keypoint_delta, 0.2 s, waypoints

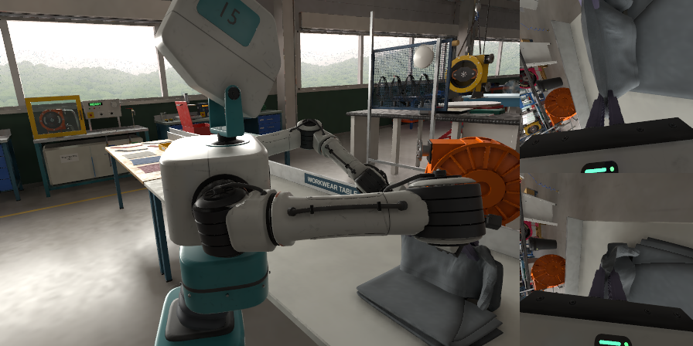R 523 440 760, 59 72 37, -60 70 -39, 8. L 424 441 914, 59 71 37, -61 70 -38, 9. Base. Camera 1417, -1 25 97, 100 5 0

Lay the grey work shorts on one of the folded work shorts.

R487506491497503497502497501 L489506493501497502496503498 B500500500
